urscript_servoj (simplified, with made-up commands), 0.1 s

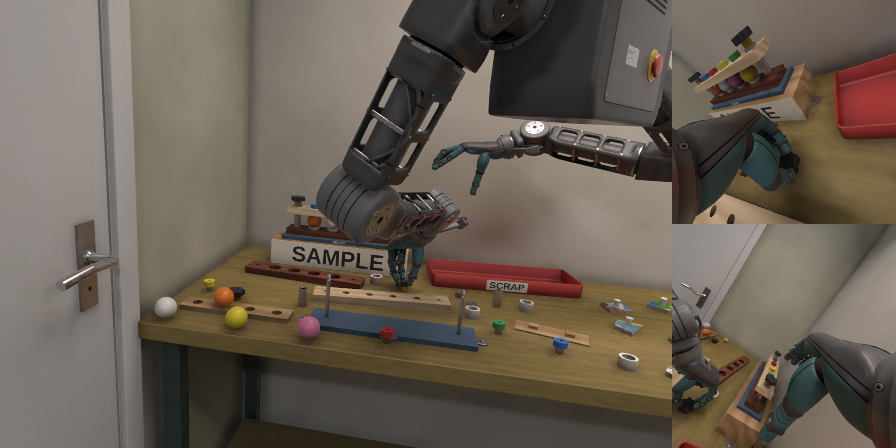R joints -44 31 25 139 83 -44 -47, 356 -263 1135, 38 32 -87, 67 55 50, 96, tips 15 -12 123, 21 106 124, 4 106 125, -13 107 122. L joints 24 12 -82 93 -10 -72 73, 357 -92 894, 1 0 -100, -97 23 -1, 24, tips 14 -28 124, 24 -66 125, 6 -69 126, -10 -43 56. Torso joints 563. Base. Camera -300 793 1263, 70 -68 -22, -68 -73 6
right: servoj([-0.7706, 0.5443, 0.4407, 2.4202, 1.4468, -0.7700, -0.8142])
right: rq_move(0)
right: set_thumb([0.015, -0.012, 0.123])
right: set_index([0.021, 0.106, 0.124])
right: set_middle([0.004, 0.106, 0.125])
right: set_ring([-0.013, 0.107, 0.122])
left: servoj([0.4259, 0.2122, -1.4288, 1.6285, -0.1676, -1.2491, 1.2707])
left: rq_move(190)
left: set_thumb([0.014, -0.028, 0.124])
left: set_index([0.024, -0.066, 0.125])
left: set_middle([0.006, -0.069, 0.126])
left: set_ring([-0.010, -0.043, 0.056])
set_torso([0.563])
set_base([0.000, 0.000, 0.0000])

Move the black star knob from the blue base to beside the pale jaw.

right: servoj([-0.7709, 0.5443, 0.4412, 2.4213, 1.4464, -0.7703, -0.8128])
left: servoj([0.4194, 0.2303, -1.4354, 1.6681, -0.2123, -1.2589, 1.2872])
left: rq_move(229)
left: set_thumb([0.017, -0.050, 0.116])
left: set_index([0.022, -0.055, 0.122])
left: set_middle([0.005, -0.053, 0.120])
set_base([0.000, 0.000, -0.0002])
